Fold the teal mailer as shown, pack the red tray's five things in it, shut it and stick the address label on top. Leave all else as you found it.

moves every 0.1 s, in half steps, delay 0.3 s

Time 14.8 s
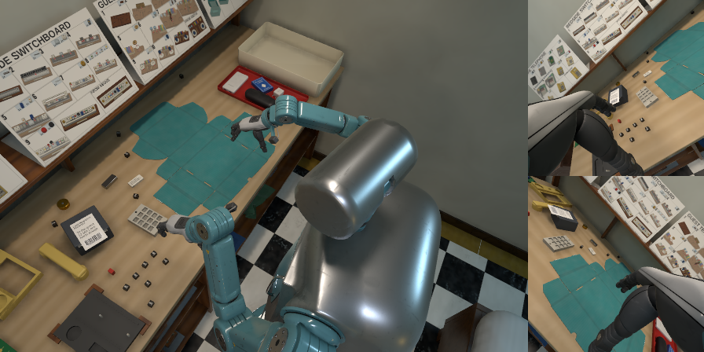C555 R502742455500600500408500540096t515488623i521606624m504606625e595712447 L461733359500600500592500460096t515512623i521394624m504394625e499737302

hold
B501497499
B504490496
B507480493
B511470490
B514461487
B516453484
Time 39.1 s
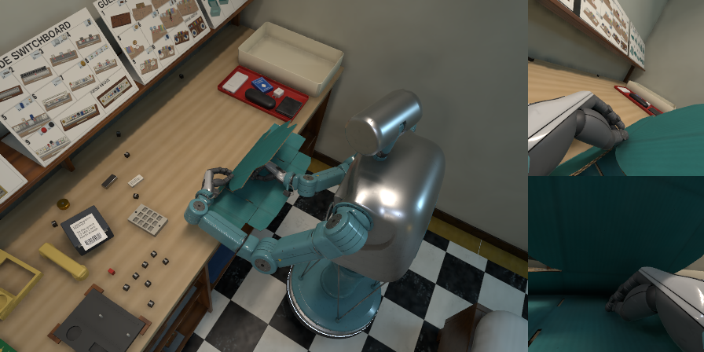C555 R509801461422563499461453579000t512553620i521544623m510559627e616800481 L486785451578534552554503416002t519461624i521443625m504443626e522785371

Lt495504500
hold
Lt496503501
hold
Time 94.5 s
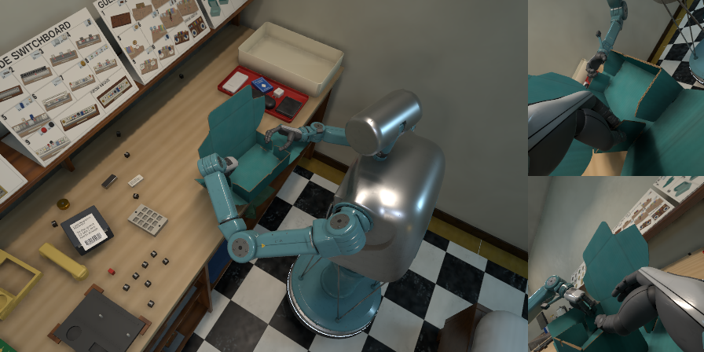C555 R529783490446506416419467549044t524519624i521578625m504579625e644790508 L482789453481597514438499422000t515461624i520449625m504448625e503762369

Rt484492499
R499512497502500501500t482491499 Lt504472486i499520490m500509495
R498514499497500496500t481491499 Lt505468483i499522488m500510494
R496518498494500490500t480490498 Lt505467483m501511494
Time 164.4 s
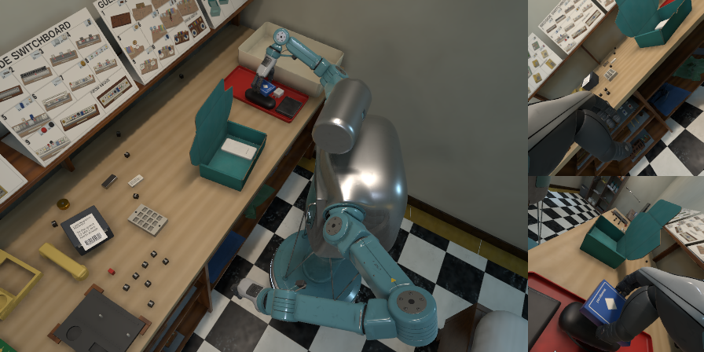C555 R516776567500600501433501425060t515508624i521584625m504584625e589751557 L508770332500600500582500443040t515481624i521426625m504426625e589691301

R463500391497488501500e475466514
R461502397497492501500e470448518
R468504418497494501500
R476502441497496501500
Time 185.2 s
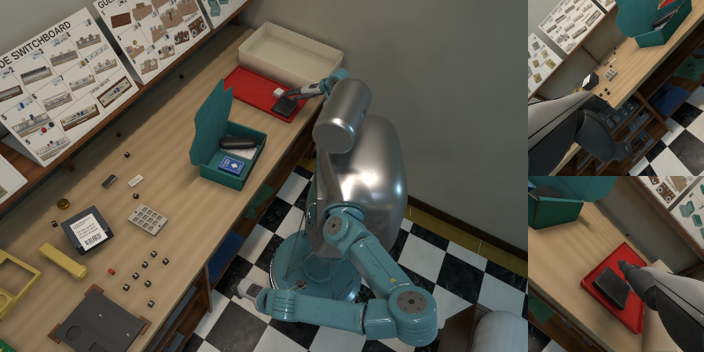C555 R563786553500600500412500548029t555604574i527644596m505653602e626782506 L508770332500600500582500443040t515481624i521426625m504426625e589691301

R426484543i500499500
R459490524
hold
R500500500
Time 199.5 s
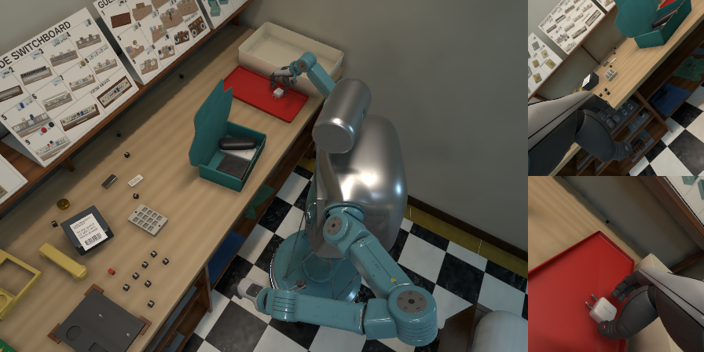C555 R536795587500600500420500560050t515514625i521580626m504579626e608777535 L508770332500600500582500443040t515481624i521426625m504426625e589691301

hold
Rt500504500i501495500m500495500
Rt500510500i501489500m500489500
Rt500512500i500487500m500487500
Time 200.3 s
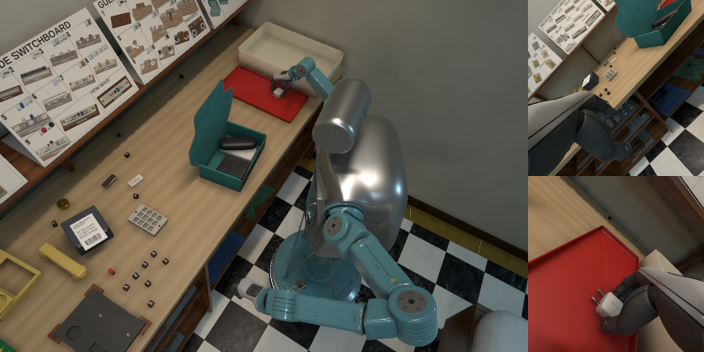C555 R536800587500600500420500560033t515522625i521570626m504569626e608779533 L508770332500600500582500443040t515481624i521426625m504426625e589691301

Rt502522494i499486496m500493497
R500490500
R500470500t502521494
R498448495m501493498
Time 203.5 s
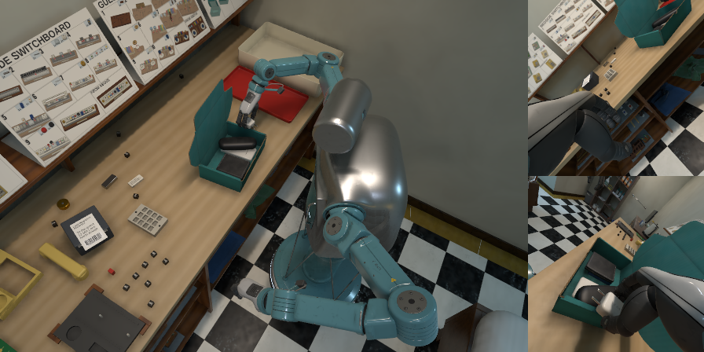C555 R500775510500600501439501421030t515523624i521568625m505569625e577738561 L508770332500600500582500443040t515481624i521426625m504426625e589691302

R454502402500478500500
R454502402501478503500
R456506406501478503500
R460514416500482500500
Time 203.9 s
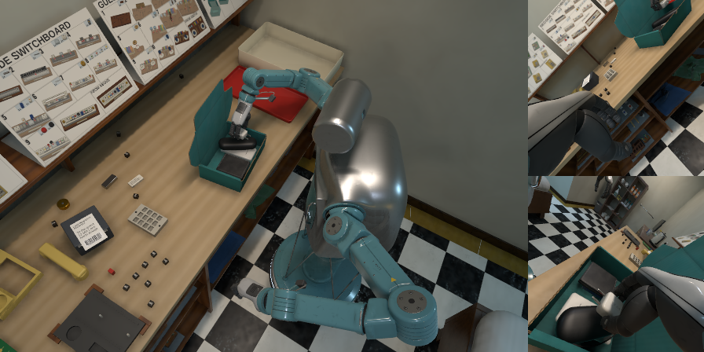C555 R494776497500600500447500415030t515523624i521568625m505569625e560753554 L508770332500600500582500443040t515481624i521426625m504426625e589691302

R475530447500488500500
R490544479
R497552496
R500552500
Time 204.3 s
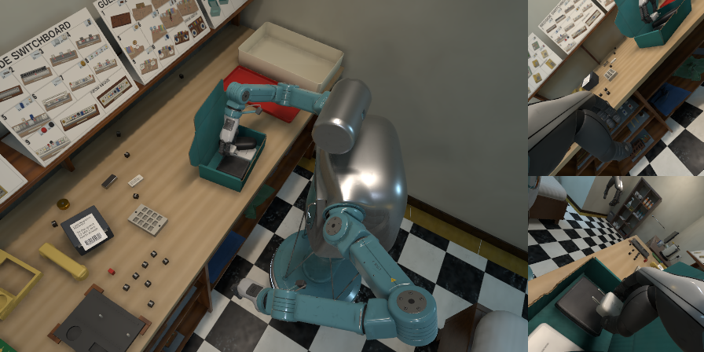C555 R483779475500600501462501407030t515523624i521569625m505569625e540761540 L508770331500600500582500443040t515481624i521426625m504426625e589691302

R500532500
hold
hold
hold
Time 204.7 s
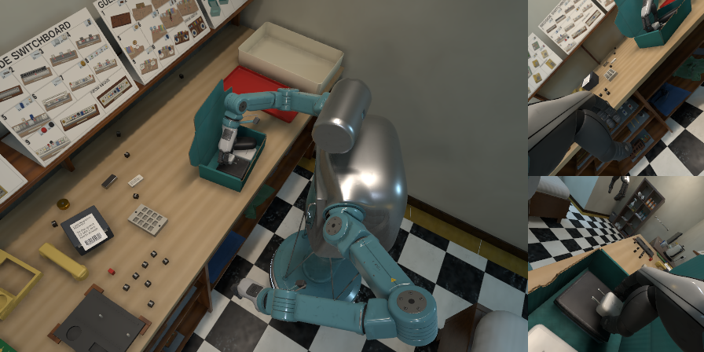C555 R482788474500600501463501407030t515523624i521569625m505569625e541766538 L508770332500600500582500443040t515481624i521426625m504426625e589691302

hold
R500502500
R500506500
R500510500
R500510500
R500510500
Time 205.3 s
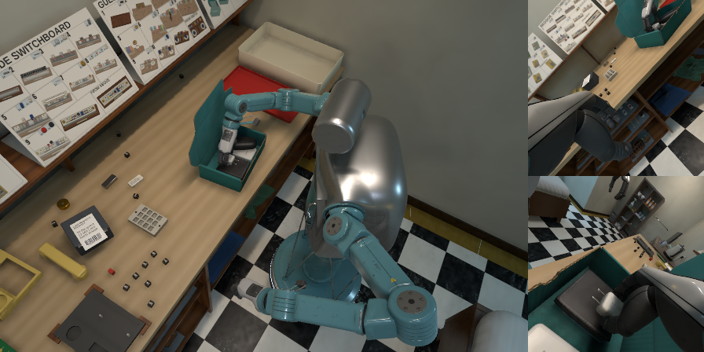C555 R482790474500600501463500407030t515523624i521569625m505569625e541766538 L508770332500600500582500443040t515481624i521426625m504426625e589691302

R500500500
hold
hold
hold
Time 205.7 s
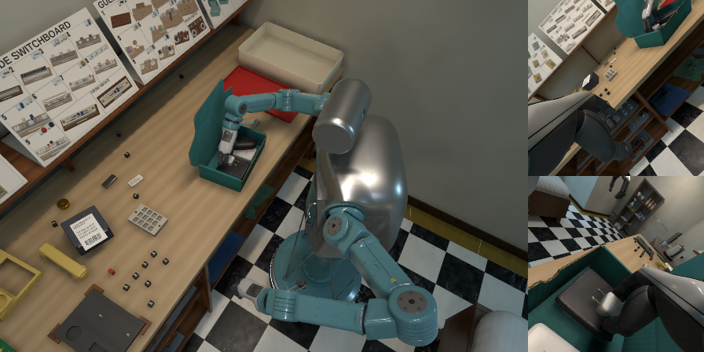C555 R482791474499600500463500407030t515523624i521568625m505569625e542767538 L508770332500600500582500443040t515481624i521426625m504426625e589691302

hold
Rt503521495m499492497
Rt503519496i500487497m499493498
Rt501509498i500494499m500497499
Rt499500500i500501500m501501500
Rt499499500m501502500
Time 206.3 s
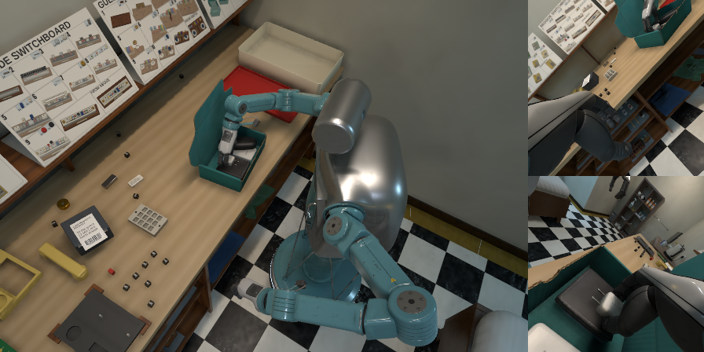C555 R482791474500600500463500407030t515523624i521568625m504569625e542767538 L508770332500600500582500443040t515481624i521426625m504426625e589691302

Rt499499500i500502500m501502500
Rt500499500i500502500m500502500
Rt500497500i500504500m500504500
Rt500495500i500508500m500506500
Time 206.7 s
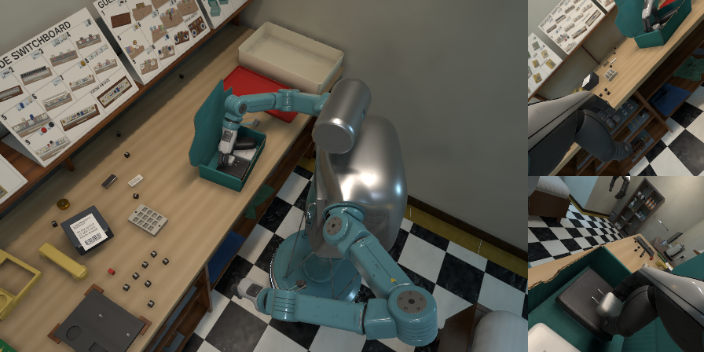C555 R482791474500600500463500407034t515521624i521570625m504570625e542766538 L508770332500600500582500443040t515481624i521426625m504426625e589691302

Rt500496500i500508500
Rt500499500i499507500m500503500
R500500500
R500468500
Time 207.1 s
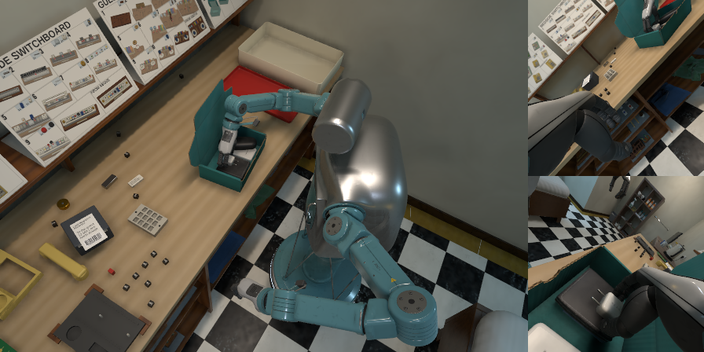C555 R482791474500600500463500407043t515517624i521575625m505575625e542766538 L508770332500600500582500443040t515481624i521426625m504426625e589691302

R502422501
R520416517500502500500i500498500
R549440541500504500500i501497500
R572464562498506499500
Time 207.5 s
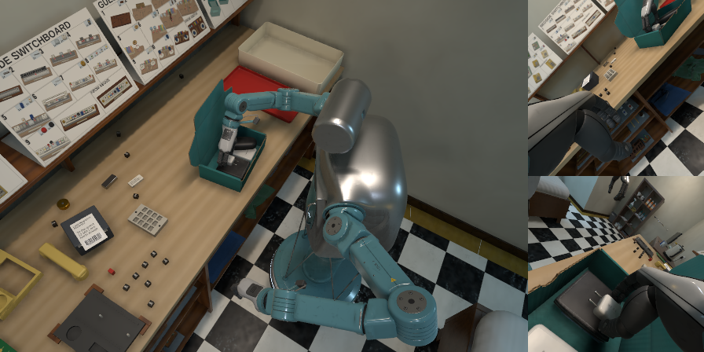C555 R482786474500600500463500407046t515517624i521580625m505577625e541766538 L508770332500600500582500443040t515481624i521426625m504426625e589691302

R584478572498506499500
R585486571499506497500i500499500
R577488564499506497500
R563488552501504498500t500498500i500502500m499502500
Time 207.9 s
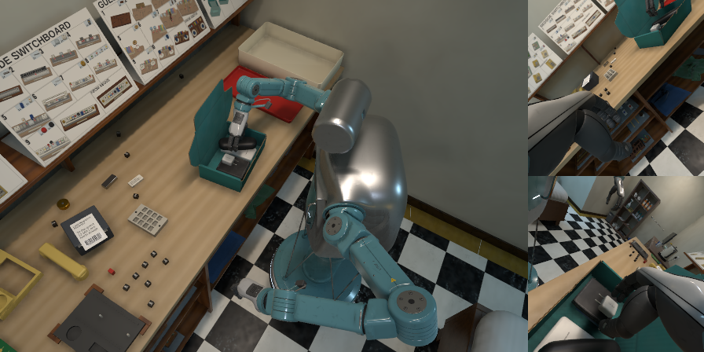C555 R494774484499600500460499408045t515517624i521577625m505577625e547759546 L508770332500600500582500443040t515481624i521426625m504426625e589691302

R540490532
R516492513500498500500t500496500i500504500m500503500
R496496500498496499500m500503500
R481496488499496497500t500496500i500503500m500503500
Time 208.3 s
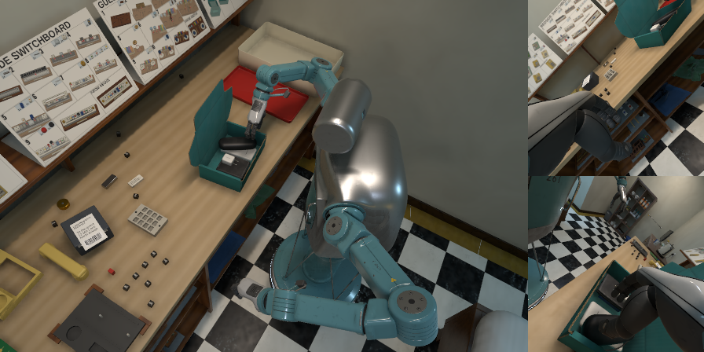C555 R509771496500600500457500410046t515516624i521578625m504578625e571744559 L508770332500600500582500443040t515481624i521426625m504426625e589692301

R471496478501494498500t500496500i500503500m500504500
R464498473500492500500
R463498472500492500500t500495500i500505500m500505500
R462498469500494500500t500497500i500503500m500503500
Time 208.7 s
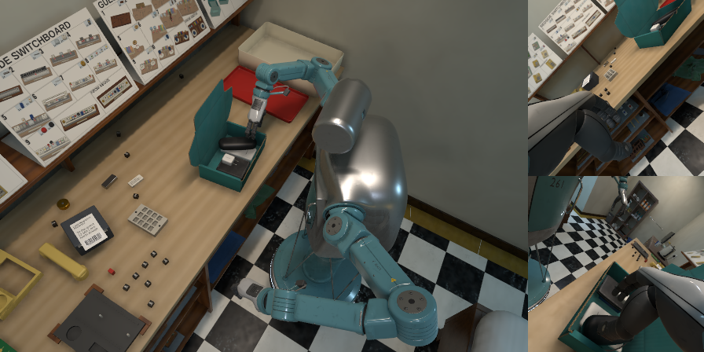C555 R508770495500600500459500409054t515513624i521581625m504581625e570743559 L508770332500600500582500443040t515481624i521426625m504426625e589691302

R462498469502494501500t500494500i500506500m500505500
R466498474502494501500
R481498484499496502500
hold
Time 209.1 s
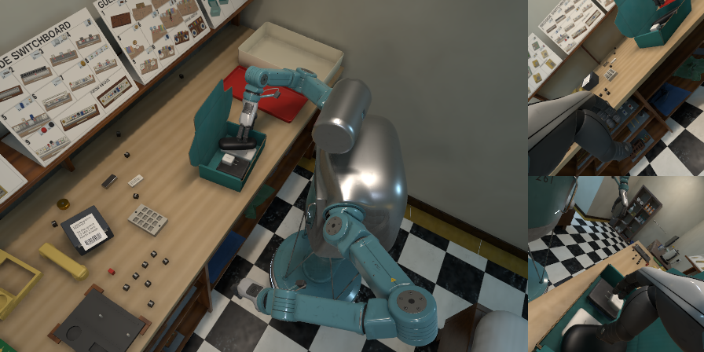C555 R501769490501600500464500407062t515508624i521585625m504586625e556753553 L508770332500600500582500443040t515481624i521426625m504426625e589691302

hold
R499500502500500500500
hold
R500500500
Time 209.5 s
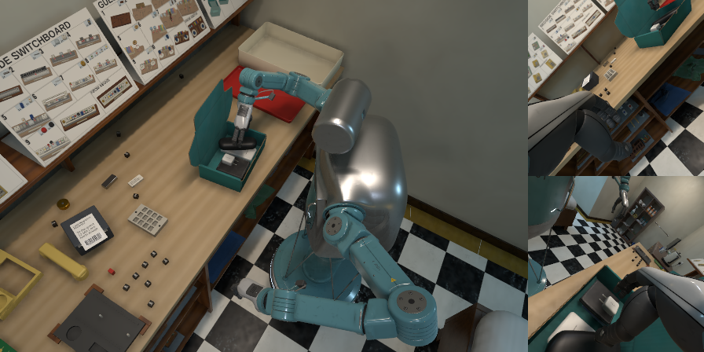C555 R496769486500600500467500406070t515504624i521590625m504589625e549755549 L508770332500600500582500443040t515481624i521426625m504426625e589691302

B500499498
B499497487
B498492471
B497488455
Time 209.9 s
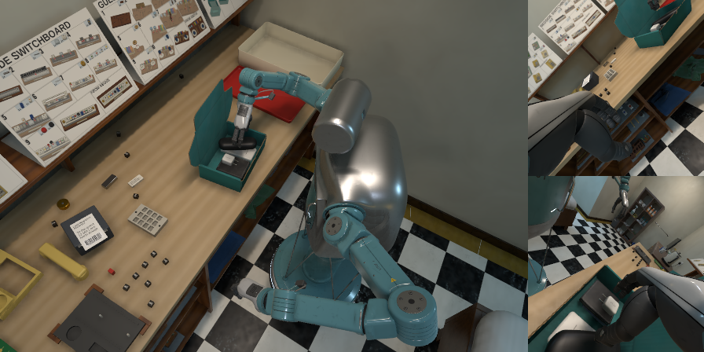C555 R496769486500600500467500406070t515504624i521590625m504589625e549755549 L508770332500600500582500443040t515481624i521426625m504426625e589691302

B496485444
B496484439
B496484440
B496486447
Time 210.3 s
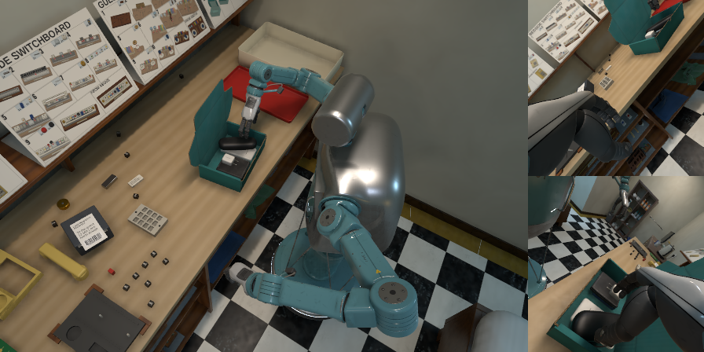C555 R504769501500600500457500410070t515504624i521590625m504589625e561755556 L500770346500600500576500435040t515481624i521426625m504426625e580691306

B497489459
B498494476
hold
hold
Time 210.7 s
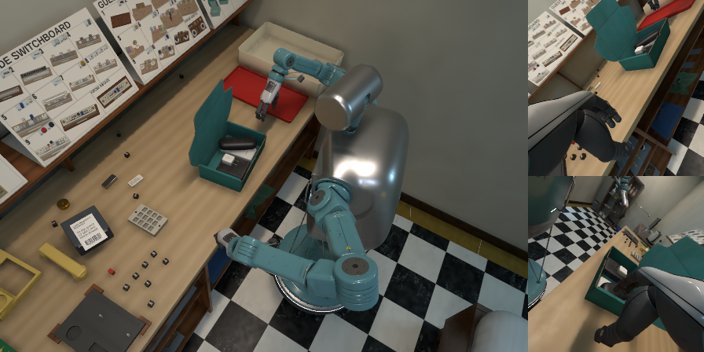C555 R522769523500600500442500419070t515504624i521590625m504589625e588755567 L490770371500600500563500423040t515481624i521426625m504426625e562691318

hold
hold
hold
hold
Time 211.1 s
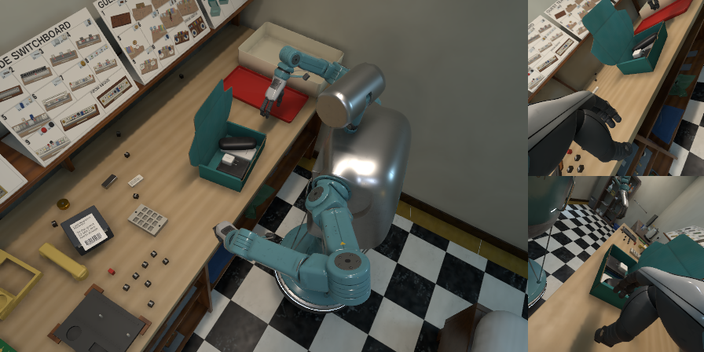C555 R525769525500600500440500420070t515504624i521590625m504589625e595755569 L489770374500600500561500421040t515481624i521426625m504426625e558691321

hold
R500492500e501492498 L500492500e505508491
R503474499e504476497 L503476499e510512480
R503458499e503462495 L503460499e512502477
R501450498e501456494 L503450499e507492481
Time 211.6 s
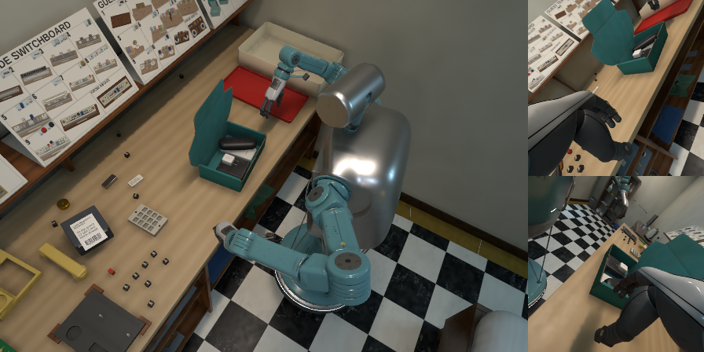C555 R525769525500600500440500420070t515504624i521590625m504589625e595755569 L489770374500600500561500421040t515481624i521426625m504426625e558691321

R500452500e499458493 L500452500500500500500e504484484
R500456500e502460492 L498456499e500478487
R500460500e504460493 L498460499e497474489
R497468501e505464491 L499468502e493472492
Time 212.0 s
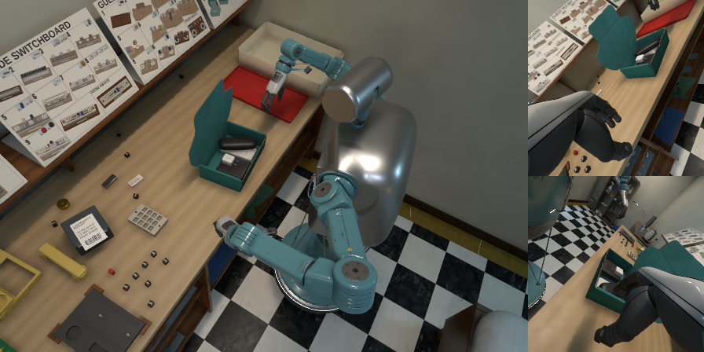C555 R525759525500600500440500420070t515504624i521590625m504589625e595747568 L490761374500600500561500421040t515481624i521426625m504426625e560692317

Re506474492 L499482502e490478493
hold
hold
hold
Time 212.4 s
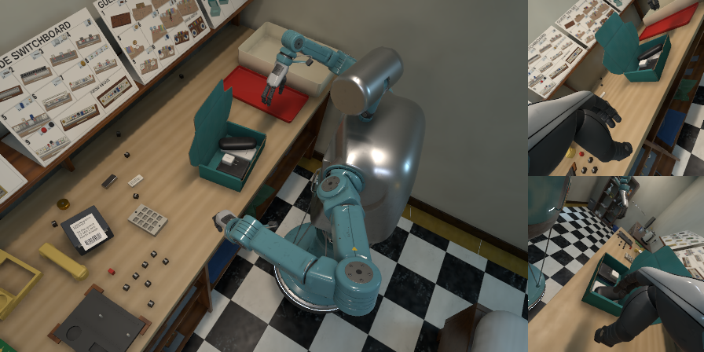C555 R525752525500600500440500420070t515504624i521590625m504589625e595739566 L490753374500600500561500421040t515481624i521426625m504426625e559687314

L500498500500500500500
hold
Le502512496
Le503534490
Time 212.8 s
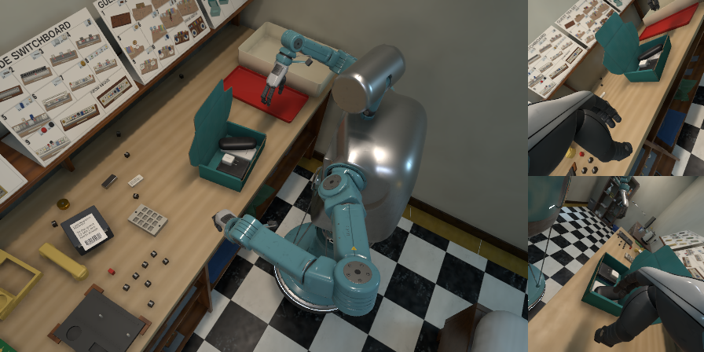C555 R525752525500600500440500420070t515504624i521590625m504589625e596737566 L489753374500600500561500421040t515481624i521426625m504426625e559686314

Le501546489
Le501548489
Le500546491
Le498542495
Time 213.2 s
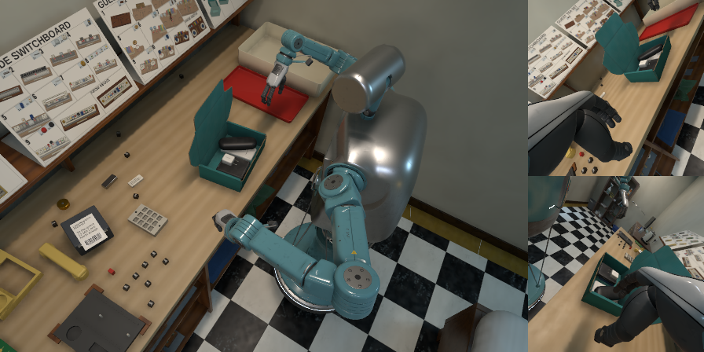C555 R525752525500600500440500420070t515504624i521590625m504589625e596737566 L489753374500600500561500421040t515481624i521426625m504426625e559689313

Le501544494
Le497546496
Le496542498
Le496538500
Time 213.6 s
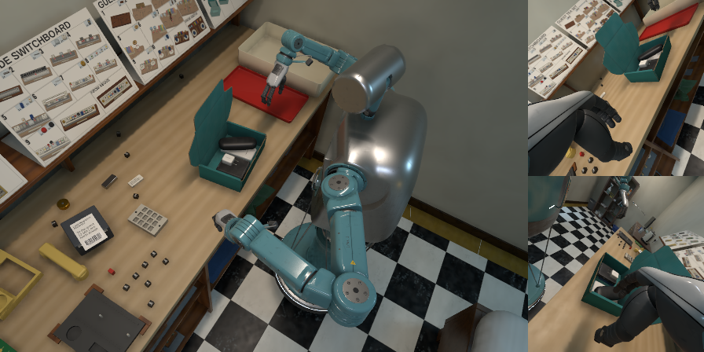C555 R525752525500600500440500420070t515504624i521590625m504589625e596737566 L489753374500600500561500421040t515481624i521426625m504426625e559699311

Le498540499
Le495540502
Le493542501
Le491540504
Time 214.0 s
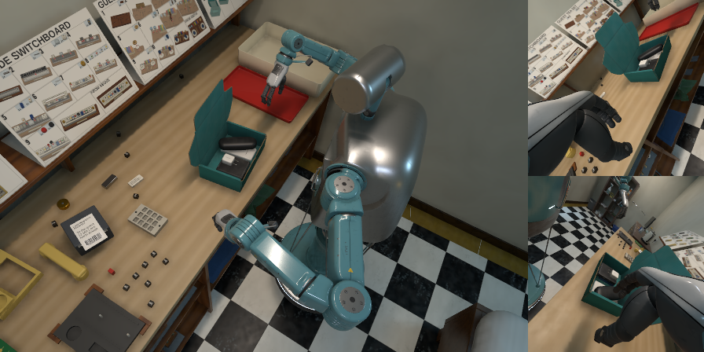C555 R525752525500600500440500420070t515504624i521590625m504589625e596738566 L489753374500600500561500421040t515481624i521426625m504426625e559708310

Le495540506
Le492544507
Le491546509
Le490546511
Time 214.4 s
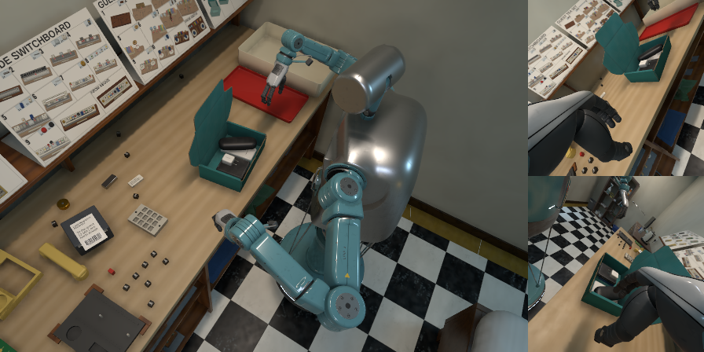C555 R525751525500600500440500420070t515504624i521590625m504589625e596737566 L489753374500600500561500421040t515481624i521426625m504426625e558716311

Le489544512
Le488544514
Le487546516
Le483548520
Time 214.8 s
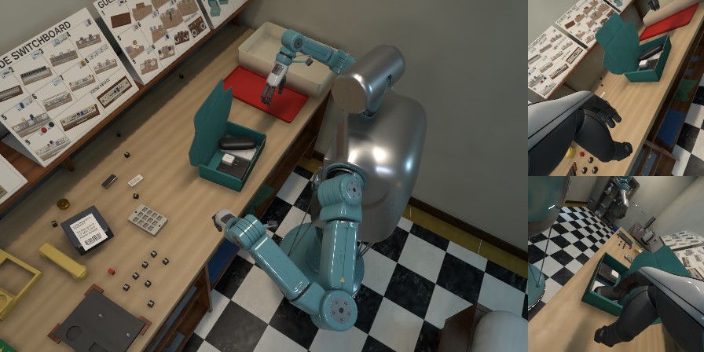C555 R525752525500600500440500420070t515504624i521590625m504589625e596737566 L489753374500600500561500421040t515481624i521426625m504426625e556726312

Le481550524
Le480550526
Le480550530
Le481544528
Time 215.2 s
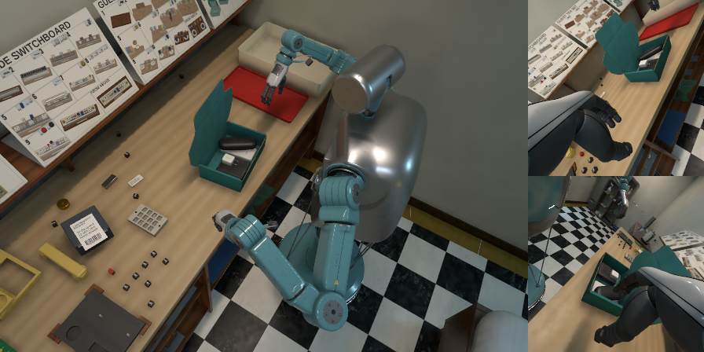C555 R525752525500600500440500420070t515504624i521590625m504589625e596738566 L489753374500600500561500421040t515481624i521426625m504426625e554737316

hold
hold
L500500500
hold
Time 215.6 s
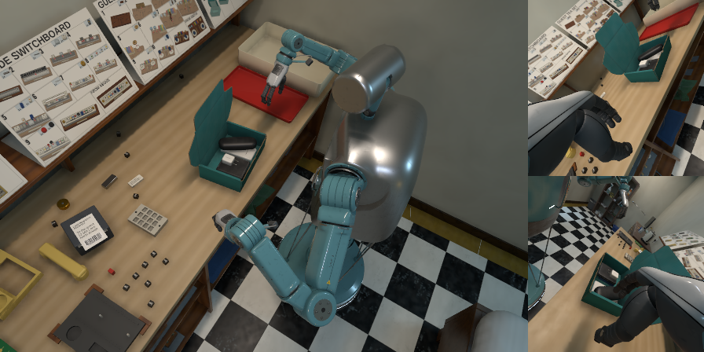C555 R525751525500600500440500420070t515504624i521590625m504589625e596737566 L489753374500600500561500421040t515481624i521426625m504426625e549747322

hold
R484490501501482512500t500502500i500499500m500499500 L487492543501526512500t500501500i500499500m500499500e483466485
R470482501504462522500t501507500i499495500m500497500 L475482584504554522500t500502500m500498500e464422470
R463480501504454527500t500501500i500499500m500499500 L471480600504564527500i500499500e448392469
R463480501504454527500t501510500i500494500m500496500 L471480600506564528500t500502500i500498500m500498500e442372477
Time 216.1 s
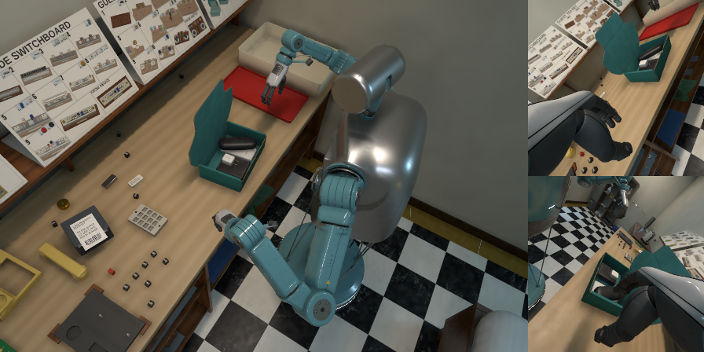C555 R525751525499600500441499419070t515504624i521590625m504589625e596738566 L489752375499600500559501420040t515481624i521426625m504426625e549748322

R462478503506456528500t500501500i500498500m500498500 L471480600506564528500e434360493
R462480503506456528500t500505500i500496500 L470480599506564528500t500502500i500498500m500499500e426354518
R462482503504456527500t500514498i500490499m500494499 L468480598506564528500t500501500m500499500e418370541
R462480503504456527500t500501500i500497500m500495500 L468480598507564530500t500502500i500499500m500499500e418406559
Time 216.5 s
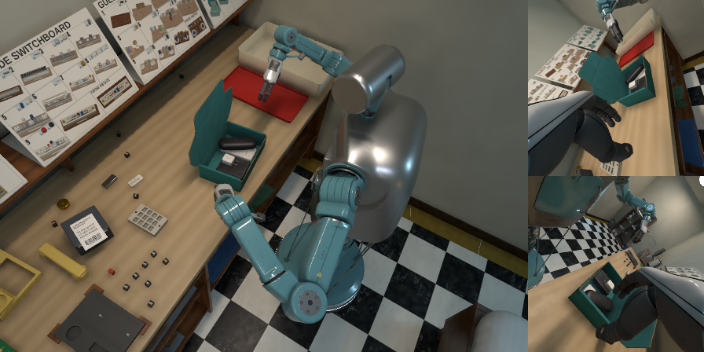C555 R516747525479598499472493404060t515511625i521585625m504586625e589738564 L482748397481598508515510402044t515483624i521424625m504424625e539725317

R461482502504458527500t500504500i500496500 L469480601508564529500i500499500m500499500e413448574
R460484500503462524500t500495500i500502500 L469480601506564528500i500498500m500498500e414476580
R453490500505466521500t500497500m500499500 L467484600506564528500
R443492502505468521500t500497500i500501500 L461484597507560526500
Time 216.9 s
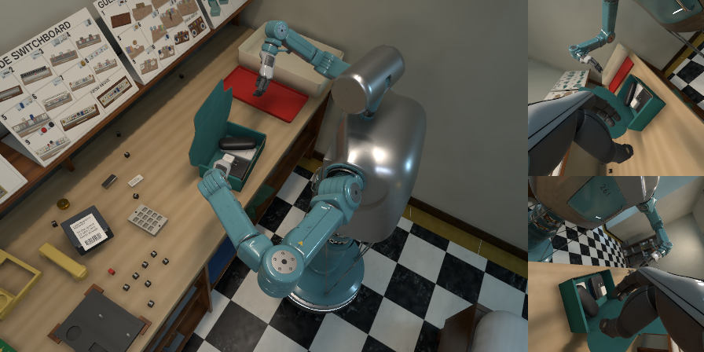C555 R507742526461592492506494400047t515518624i521579625m504581625e580737561 L475744418469592523466511407047t515484624i521422625m504422625e521698325

R437494499503470520500t500499500m500499500 L453490588506554523500
R433498499503474517500 L443496581504546522500
R427500498503478515500 L436502577503540520500
R429502498503482511500 L436504568503534517500e458534609
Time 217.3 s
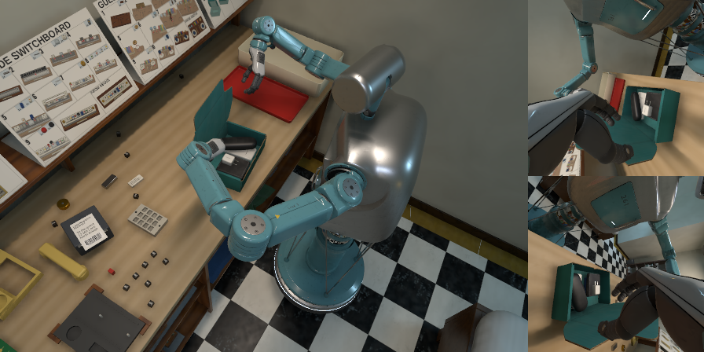C555 R495740526450585482533500405050t515514624i521580625m504580625e569734556 L467740440467585542426504432049t515485624i521421625m504421625e503694344

R456502498504490506500 L460504543502520510500
R485500499501498503500
L498498499501500503500
hold
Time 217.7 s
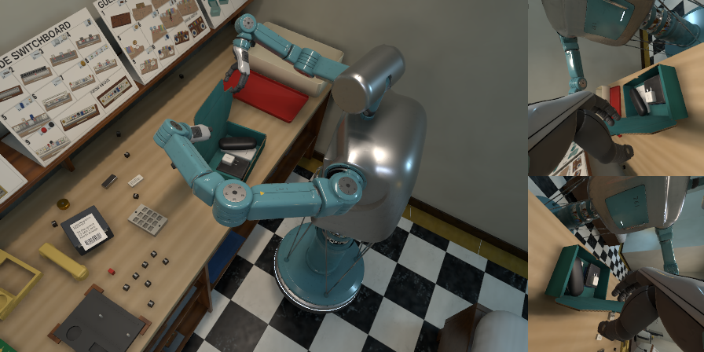C555 R480740525446580475547504412050t515514624i521580625m504579625e556726548 L454740456471580553410496457049t515485624i521421625m504421625e492698368

hold
hold
hold
L501498498
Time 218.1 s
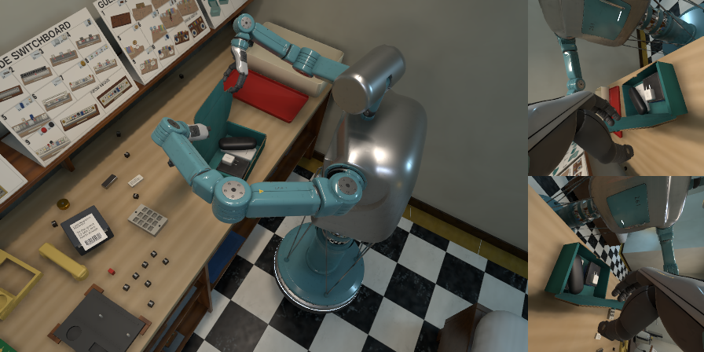C555 R480740525445580475547505412050t515514624i521580625m504579625e555725547 L454740457470579553410495457049t515485624i521421625m504421625e491700371

hold
hold
hold
R500524500 L501520498
R501548498 L504542497
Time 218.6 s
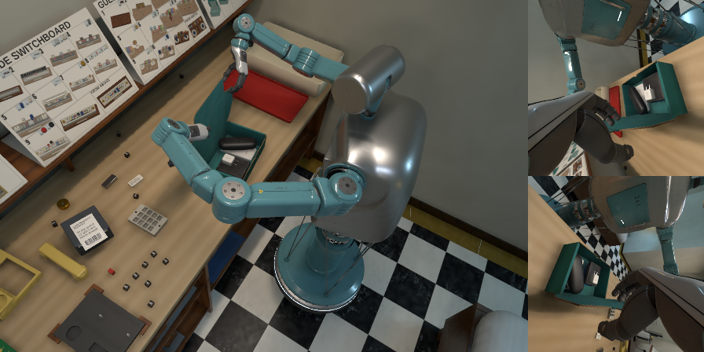C555 R480740525445580475547505412050t515514624i521580625m504579625e555725547 L454740456470579553410495457049t515485624i521421625m504421625e491700371

R501554498500498500500 L504552497
R501548498500502500500 L503548499500496500500
R504530493500524500500 L505530503500478500500
R506510488499546502500 L512510508501458498500e510486463
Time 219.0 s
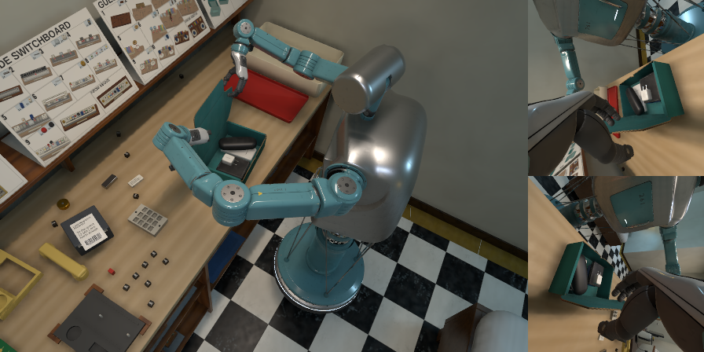C555 R480746525446580475547505412050t515514624i521580625m504579625e556728547 L454746456470579553410495457049t515485624i521421625m504421625e491702370

R509500487499554502500 L515498510501450498500e512470463
R507498486497554501500 L514498507500450496500e512466472
R506500485495554497500 L514500507501450489500e512462481
R507500481492556494500e520514506 L516500508501450485500e511448497
